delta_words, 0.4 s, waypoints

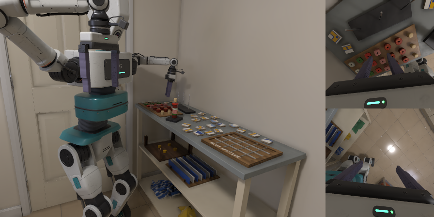R -201 114 693, 0 100 0, -43 0 -90, 128. L 51 318 1613, -14 99 -3, 14 -1 -99, 54. Base. Camera 433, 1 26 97, 100 -4 0

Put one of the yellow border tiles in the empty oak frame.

R right 0 tipaway 0 L right 3 down 58 away 147 ccw 7 tipleft 1 close 1 B500500500
